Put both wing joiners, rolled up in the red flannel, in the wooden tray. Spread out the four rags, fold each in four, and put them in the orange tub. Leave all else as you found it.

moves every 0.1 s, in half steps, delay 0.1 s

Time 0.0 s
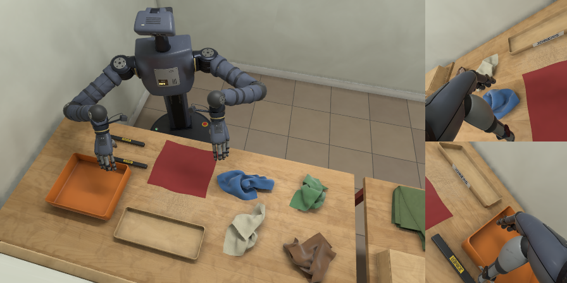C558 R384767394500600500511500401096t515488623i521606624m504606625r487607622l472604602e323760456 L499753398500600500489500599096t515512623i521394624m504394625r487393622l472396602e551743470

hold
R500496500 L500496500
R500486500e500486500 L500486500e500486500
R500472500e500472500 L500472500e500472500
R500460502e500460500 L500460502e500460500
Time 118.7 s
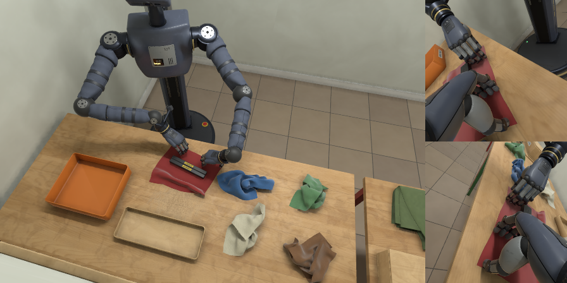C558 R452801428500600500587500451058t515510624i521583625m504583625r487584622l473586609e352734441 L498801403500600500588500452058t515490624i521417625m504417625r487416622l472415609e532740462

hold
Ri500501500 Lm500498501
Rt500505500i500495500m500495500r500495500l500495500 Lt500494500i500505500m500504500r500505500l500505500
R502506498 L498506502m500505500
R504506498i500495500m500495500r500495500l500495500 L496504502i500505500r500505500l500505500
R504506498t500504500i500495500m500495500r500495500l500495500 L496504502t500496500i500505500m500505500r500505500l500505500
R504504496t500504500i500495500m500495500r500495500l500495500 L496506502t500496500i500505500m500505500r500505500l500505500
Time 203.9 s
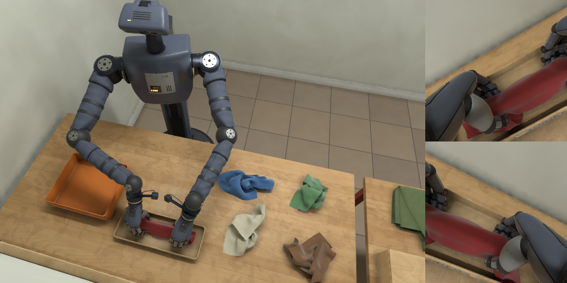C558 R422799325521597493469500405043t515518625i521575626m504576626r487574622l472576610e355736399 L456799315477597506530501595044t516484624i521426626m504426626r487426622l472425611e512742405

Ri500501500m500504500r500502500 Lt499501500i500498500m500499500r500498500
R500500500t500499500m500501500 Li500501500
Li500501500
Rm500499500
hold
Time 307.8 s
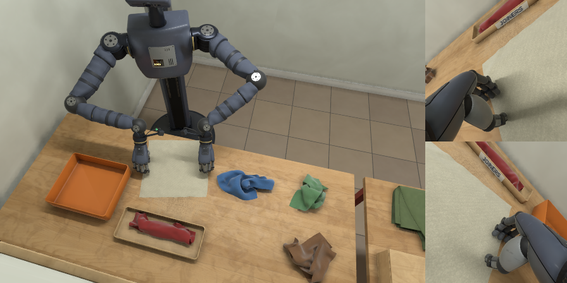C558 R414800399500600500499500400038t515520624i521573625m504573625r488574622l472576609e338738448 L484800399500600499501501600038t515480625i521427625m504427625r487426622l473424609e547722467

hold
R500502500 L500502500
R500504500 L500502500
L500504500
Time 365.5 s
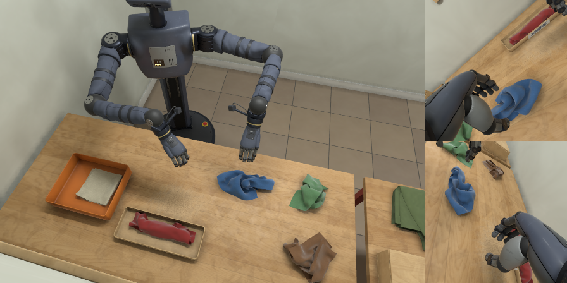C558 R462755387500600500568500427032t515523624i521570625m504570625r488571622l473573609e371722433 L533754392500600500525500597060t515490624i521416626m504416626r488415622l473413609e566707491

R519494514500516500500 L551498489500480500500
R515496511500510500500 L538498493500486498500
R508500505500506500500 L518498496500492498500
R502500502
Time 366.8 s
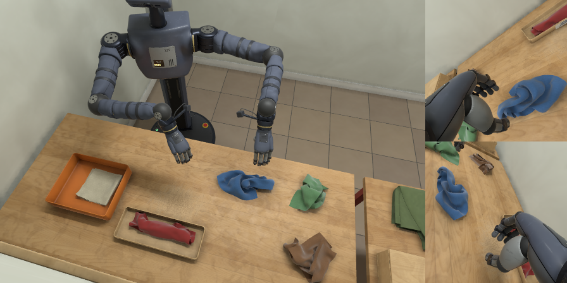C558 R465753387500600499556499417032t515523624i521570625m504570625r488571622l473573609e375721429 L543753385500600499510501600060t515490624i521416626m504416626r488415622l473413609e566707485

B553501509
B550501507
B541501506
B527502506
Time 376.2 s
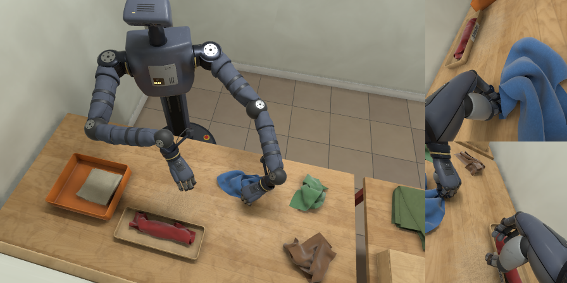C558 R471754359500600500558500418032t515523624i521570625m504570625r488571622l473573609e380721400 L537801358501600500596499526000t514462626i522450626m504452625r488453622l472451610e546733434

hold
hold
R492500499504502496500 L498488500
R480498498505504490500 L498468502
R470498499507506485500 L496446504
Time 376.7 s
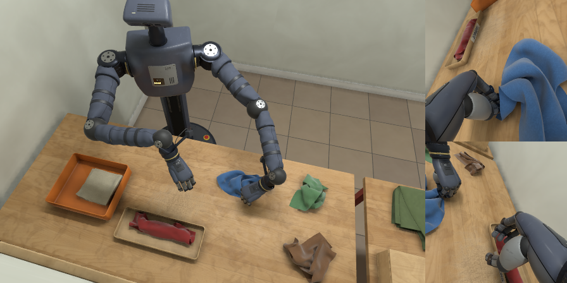C558 R469754358503600501557500418032t515523624i521570625m504570625r488571622l473573609e379722401 L536799358501600500597499526000t513462625i521450625m505454624r488454622l472451610e546733435

R464496501511506483500 L495432507
R462496501512506481500 L493424509500500502500
R462496499510506479500 L493422509
R460500500510508481500 L491424509e523464516
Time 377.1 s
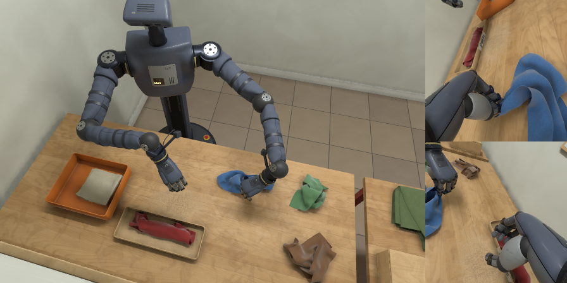C558 R462753359516598508553498415032t515523624i521570625m504570625r488571622l473573609e369726402 L535784359500600500596500526000t513461625i521450625m505454624r488454622l472451610e552728438

R460498500512508481500 L489422509500498502500e521464512
R460496500512508479500 L485422511e519466514
R460498502512508479500 L481422512500498500500
R460500500512508481500 L481424512
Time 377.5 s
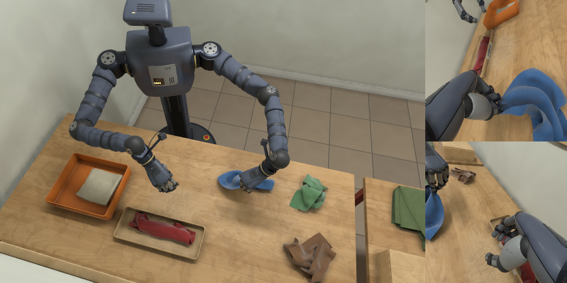C558 R454752359531594515547498412032t515523624i521570625m504570625r488571622l473573609e359730406 L533768361500600500596500527000t513461625i521450625m505454624r488454622l472451610e557720442

R460498500512506481500 L481424510500498500500
R460498500512506479500 L481426512500496500500
R462500501510508479500 L479424512
R464502501508508479500 L479424512502498502500e504466504
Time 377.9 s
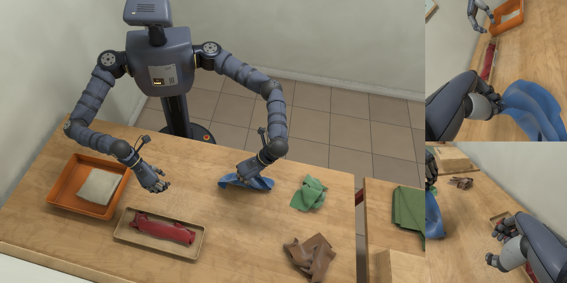C558 R446752359546586521542499409032t515523624i521570625m504570625r488571622l473573609e349735411 L528751363500600500596500529000t513461625i521450625m505454624r488454622l472451610e560714444

R466502501508508479500 L481424510500498502500
R468504501508508477500 L483426510500496500500
R470508503508506477500 L481426512
R472508502506506477500 L477424512502498500500
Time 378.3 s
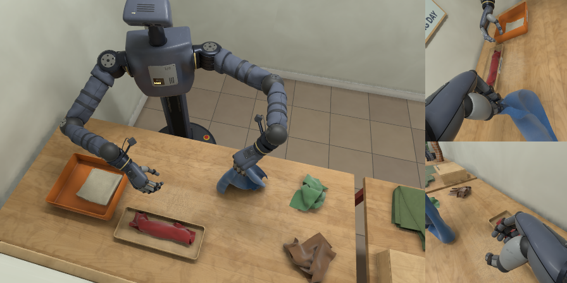C558 R440752359561576522537498407032t515523624i521570625m504570625r488571622l473573609e341739417 L524735366500600500595500531000t513461625i521450625m505454624r488454622l472451610e560707445

R474508502506508477500e469514531 L473426510500498500500
R472508502506508477500e471514531 L463432509500496500500
R472506504506508477500 L453440508500494500500
R474508504506508477500 L442450507500494500500
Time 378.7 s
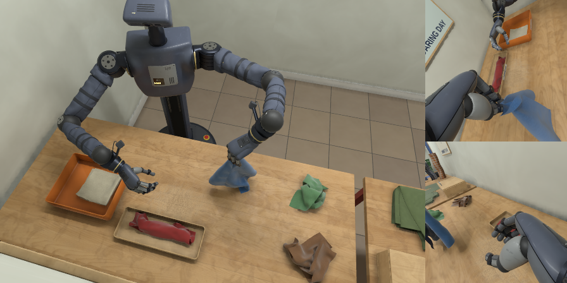C558 R434753360574564522531497405032t515523624i521570625m504570625r488571622l473573609e334743424 L517720368500600500594500534000t513461625i521450625m505454624r488454622l472451610e559701444

R474508502506508477500 L436456506500494500500e485472487
R474508502506508477500 L432458504500496500500e480472484
R472508502506508477500 L432460504500494500500e478474482
R474510504506506477500 L432460504500494502500e476476480
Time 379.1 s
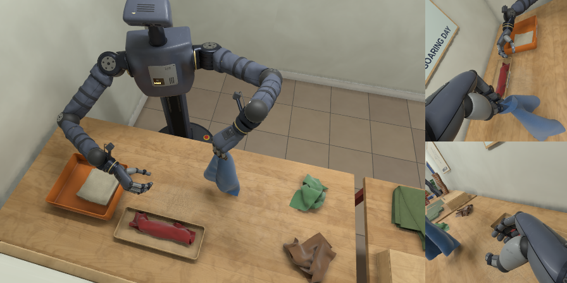C558 R429754360584550520525496403032t515523624i521570625m504570625r488571622l473573609e330748431 L503710369500600500593500537000t513461625i521450625m505454624r488454622l472451610e555696441

R474508504506506477500 L432460504500494502500e474476480
R474508502506508477500 L432460504500494500500e472472482
R474508502506508477500 L432460506500494500500
R476508504506508477500 L432458506500494500500
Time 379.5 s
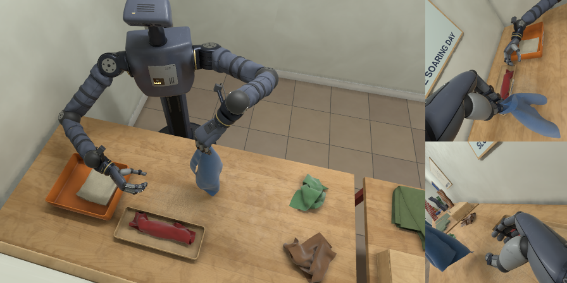C558 R424756361593534517519497402032t515523624i521570625m504570625r488571622l473573609e327752439 L489702370500600500591500542000t513461625i521450625m505454624r488454622l472451610e550690437

R476508504506508477500 L432460504
R478508504506506479500 L440462503498496500500
R482508504507504483500 L448468503498494500500
R486504503503504486500 L460476504
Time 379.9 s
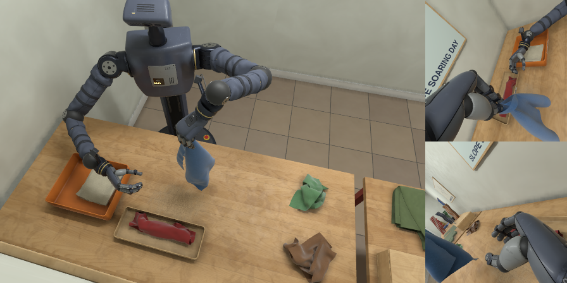C558 R419757361597518513513499401032t515523624i521570625m504570625r488571622l473573609e326758446 L475693370500600500589500545000t513461625i521450625m505454624r488454622l472451610e542684432

R490502501501504490500 L472484502500498502500e484482495
R494502501501502494500 L486490501
hold
hold
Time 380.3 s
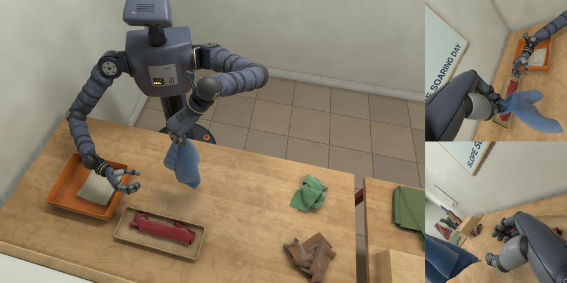C558 R417757361599512511511500401032t515523624i521570625m504570625r488571622l473573609e328762449 L470690371499600500589501546000t513461625i521450625m505454624r488454622l472451610e538681431

hold
hold
hold
B493500500
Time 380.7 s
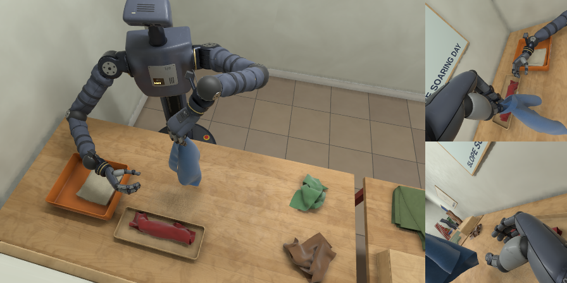C558 R417757361599512511511500401032t515523624i521570625m504570625r488571622l473573609e328762449 L470690371499600500589501546000t513461625i521450625m505454624r488454622l472451610e538681431

B480500500
B464500500
B453500500
B447500500
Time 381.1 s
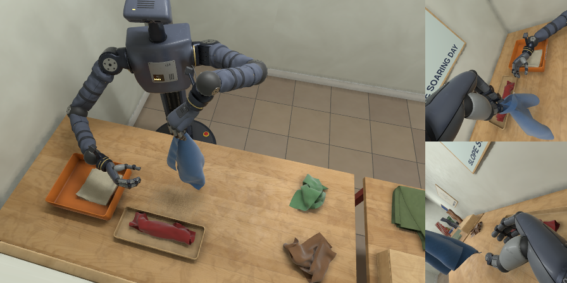C558 R416758371599512511511500401032t515523624i521570625m504570625r488571622l473573609e327762457 L469691380499600501589501546000t513461625i521450625m505454624r488454622l472451610e537681439

B449500501
B456500501
B470500500
B486500500
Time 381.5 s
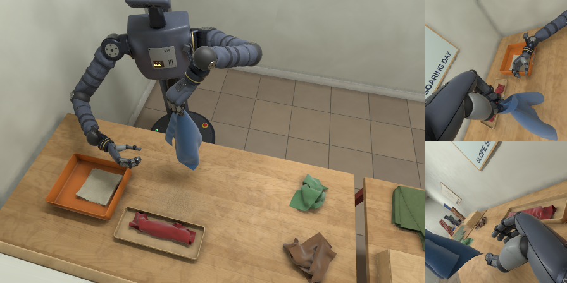C558 R414756393599512511511499401032t515523624i521570625m504570625r488571622l473573609e324762478 L466690403499600499589501546000t513461625i521450625m505454624r488454622l472451610e535681460

hold
L501504490502500500500
hold
hold
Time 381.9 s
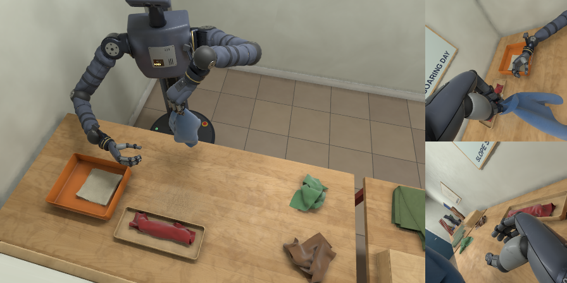C558 R414757393599512511511500401032t515523624i521570625m504570625r488571622l473573609e324762482 L467691403499600500589501547000t513461625i521450625m505454624r488454622l472451610e535681464

hold
hold
hold
hold
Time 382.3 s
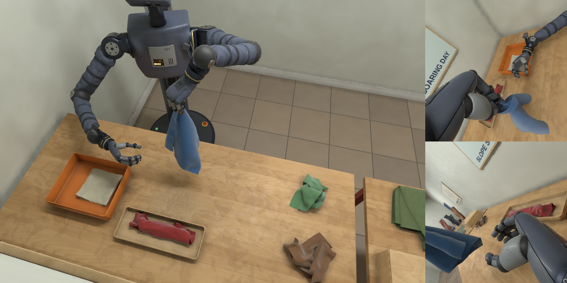C558 R413757394599512511511500401032t515523624i521570625m504570625r488571622l473573609e324762482 L466690404499600500589501546000t513461625i521450625m505454624r488454622l472451610e535681464

hold
hold
hold
hold
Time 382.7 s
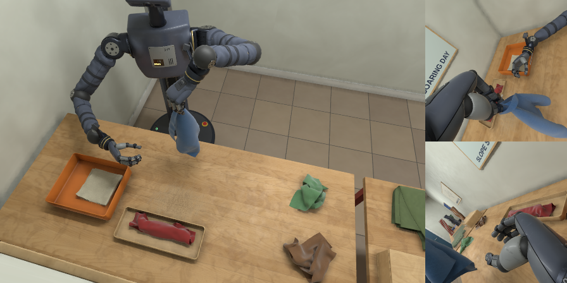C558 R413757394599512511511500401032t515523624i521570625m504570625r488571622l473573609e324762482 L466690403499600500589501546000t513461625i521450625m505454624r488454622l472451610e535681464

hold
hold
hold
hold
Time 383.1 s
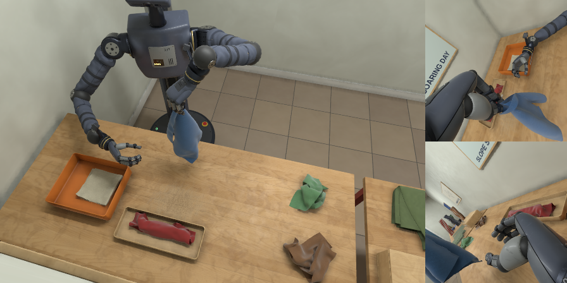C558 R413757394599512511511500401032t515523624i521570625m504570625r488571622l473573609e324762482 L466690403499600500589501546000t513461625i521450625m505454624r488454622l472451610e535681464

hold
hold
hold
hold
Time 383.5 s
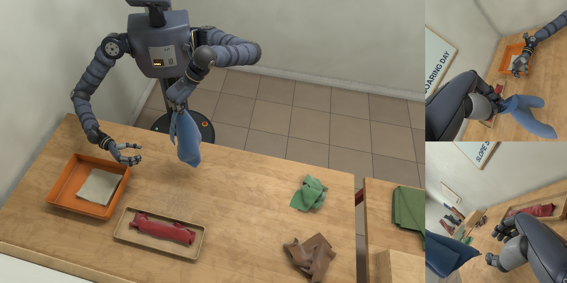C558 R413757394599512511511500401032t515523624i521570625m504570625r488571622l473573609e324762482 L466690403499600500589501546000t513461625i521450625m505454624r488454622l472451610e535681464

hold
hold
hold
hold
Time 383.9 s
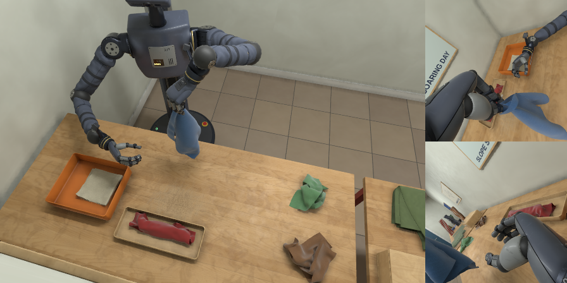C558 R413757394599512511511500401032t515523624i521570625m504570625r488571622l473573609e324762482 L466690403499600500589501546000t513461625i521450625m505454624r488454622l472451610e535681464

hold
hold
hold
hold
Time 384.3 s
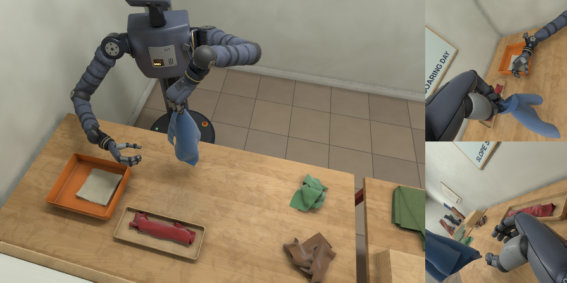C558 R413757394599512511511500401032t515523624i521570625m504570625r488571622l473573609e324762482 L466690403499600500589501546000t513461625i521450625m505454624r488454622l472451610e535681464

hold
hold
hold
hold
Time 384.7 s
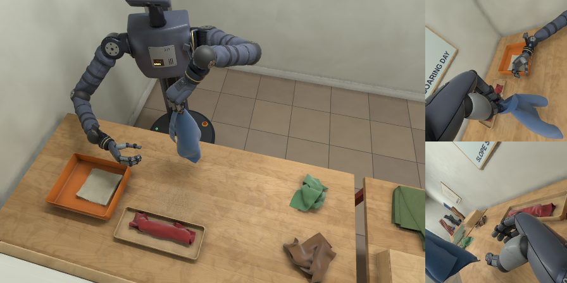C558 R413757394599512511511500401032t515523624i521570625m504570625r488571622l473573609e324762482 L466690403499600500589501546000t513461625i521450625m505454624r488454622l472451610e535681464

hold
hold
hold
hold
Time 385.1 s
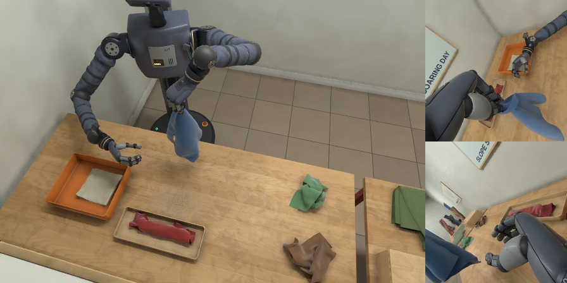C558 R413757394599512511511500401032t515523624i521570625m504570625r488571622l473573609e324762482 L466690403499600500589501546000t513461625i521450625m505454624r488454622l472451610e535681464

hold
hold
hold
hold
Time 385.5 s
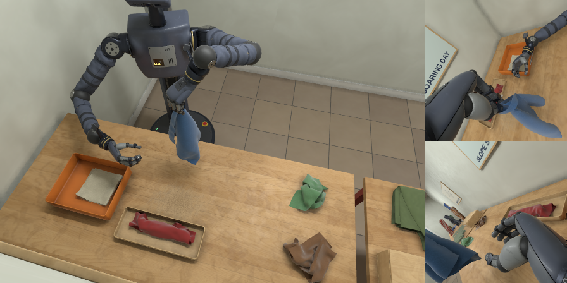C558 R413757394599512511511500401032t515523624i521570625m504570625r488571622l473573609e324762482 L466690403499600500589501546000t513461625i521450625m505454624r488454622l472451610e535681464

hold
hold
hold
hold
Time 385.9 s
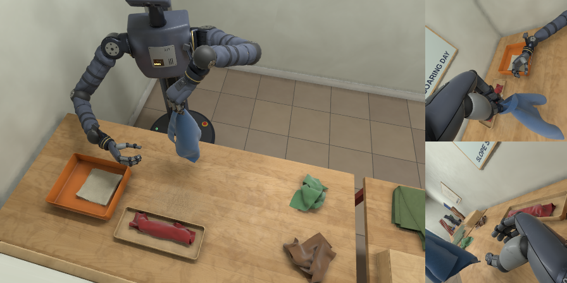C558 R413757394599512511511500401032t515523624i521570625m504570625r488571622l473573609e324762482 L466690403499600500589501546000t513461625i521450625m505454624r488454622l472451610e535681464

hold
hold
hold
hold
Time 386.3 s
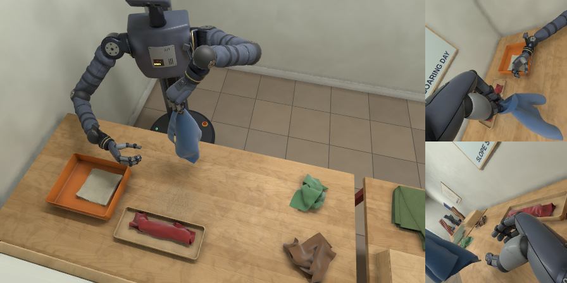C558 R413757394599512511511500401032t515523624i521570625m504570625r488571622l473573609e324762482 L466690403499600500589501546000t513461625i521450625m505454624r488454622l472451610e535681464

hold
hold
hold
R504498502500496500500t500502500m500498500r500498500l500498500 L498500502500506500500
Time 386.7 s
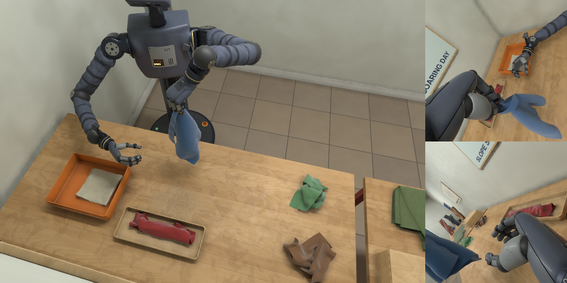C558 R413757394599512511511500401032t515523624i521570625m504570625r488571622l473573609e324762482 L466690403499600500589501546000t513461625i521450625m505454624r488454622l472451610e535681464

R510498501500492500500t500503500m500499500 L496500504500510500500
R514498501500488500500t501508499i500498500m500498500 L496500504500514500500
R516498501500484500500t500501500i500501501 L496498504500518500500
R518496502500482500500t500505499i500498500m500498499 L494498505500522500500
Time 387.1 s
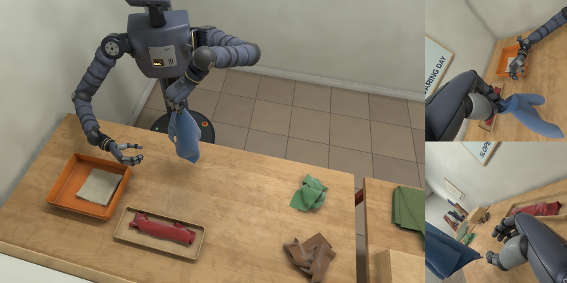C558 R416757395598512518518500402026t516528624i521570625m504569625r488569622l473571609e326763480 L466690404499600500592501539000t513461625i521450625m505454624r488454622l472451610e534681463

R520496502500482500500t499497500m499500500 L494500505500522500500
R520496502500482500500i500498500m500501500 L495500507500522500500
R520496502500482500500m500501500 L495500507500522500500
R520496504500482500500 L495500507500522500500
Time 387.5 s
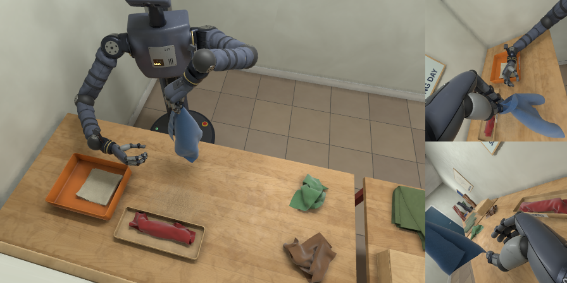C558 R420756395594512531532500405027t515526624i521568625m504568625r488569622l473571609e331763475 L464690405499600500597501523000t513461625i521450625m505454624r488454622l472451610e531682461

R520496502500482502500 L495498507500522500500
R520496502500482502500 L495498507500522500500
R520496502500482500500 L493500507500522500500
R522496504500482500500 L495500507500522500500
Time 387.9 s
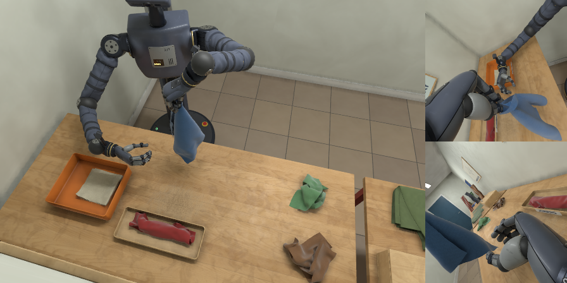C558 R424755397589512544544500410028t515525624i521568625m504569625r488569622l473571609e335763469 L463690406499600500600501507000t513461625i521450625m505454624r488454622l472451610e528683458

R522496502500482500500 L494500505500522498500
R520494502500482500500 L494500505500522498500e481494494
R520496502500482500500 L493500507500522500500
R520496504500482500500 L495498507500522500500
